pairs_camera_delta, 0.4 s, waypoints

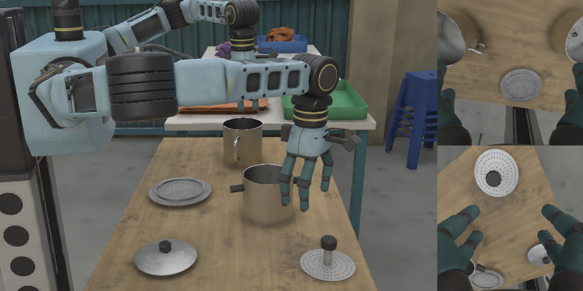R 163 85 854, 2 93 36, -58 30 -76, 72, tips 19 -43 131, 19 45 132, -19 45 132, -19 -45 132. L 64 -118 1206, 3 93 36, 12 35 -93, 112, tips 19 78 124, 19 -79 123, -19 -79 123, -19 79 123. Base. Camera 557, -3 -93 -36

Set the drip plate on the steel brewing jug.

R: position x=+48 y=+54 z=+23 rotation rx=-0.6 ry=-9.7 rz=-4.2 grip=-31 thumb thumb_x=+0 thumb_y=+17 thumb_z=+0 index index_x=+0 index_y=-17 index_z=+0 middle middle_x=+0 middle_y=-17 middle_z=+0 ring ring_x=+0 ring_y=+17 ring_z=+0 | L: position x=-79 y=+79 z=-2 rotation rx=-0.2 ry=-0.1 rz=+0.3 thumb thumb_x=+0 thumb_y=-1 thumb_z=+1 index index_x=+0 index_y=+1 index_z=+2 middle middle_x=+0 middle_y=+1 middle_z=+2 ring ring_x=+0 ring_y=-2 ring_z=+2
